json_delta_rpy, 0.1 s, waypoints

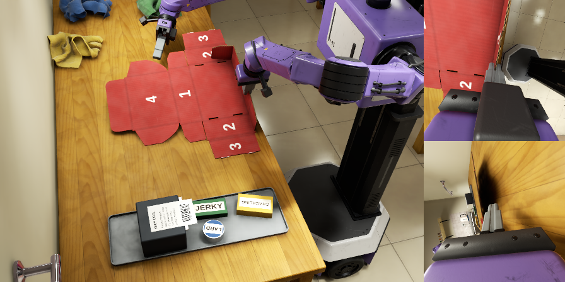R 656 -327 55, 40 81 -42, 0 -46 -89, 0. L 407 -39 87, 0 -37 -93, -100 1 -1, 2. Base. Camera 773 1020 1028, -16 -67 -73, -97 23 0

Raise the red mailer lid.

{"right": {"position": {"x": 3.8, "y": 25.6, "z": -18.3}, "rotation": {"roll": 5.1, "pitch": 1.6, "yaw": 3.7}}, "left": {"position": {"x": 1.3, "y": -0.7, "z": 0.3}, "rotation": {"roll": -0.6, "pitch": 0.4, "yaw": 0.1}, "grip": 0.00}}
